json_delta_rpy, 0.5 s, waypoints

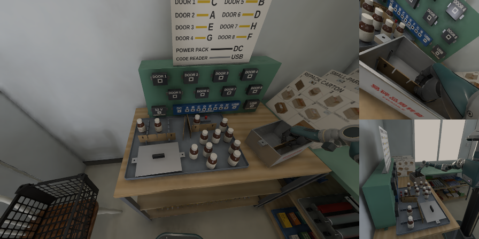R 519 -530 71, 10 7 -99, 89 43 12, 0, tips 15 40 124, 23 53 125, 6 52 125, -10 43 56, -22 42 51. Base. Camera 135 -3 580, 73 3 -69, 4 -100 0

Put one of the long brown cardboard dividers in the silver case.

{"arm": {"position": {"x": -0.4, "y": 0.5, "z": -8.3}, "rotation": {"roll": 0.0, "pitch": 0.2, "yaw": 0.0}, "thumb": {"thumb_x": 1.1, "thumb_y": 15.1, "thumb_z": -6.1}, "index": {"index_x": -1.6, "index_y": -7.4, "index_z": -3.2}, "middle": {"middle_x": -0.4, "middle_y": -7.5, "middle_z": -4.1}, "ring": {"ring_x": -0.3, "ring_y": -0.5, "ring_z": -0.4}, "little": {"little_x": 0.4, "little_y": 0.0, "little_z": -0.1}}, "base": {"forward": 0.1, "left": 0.1, "turn_left": 0.0}}
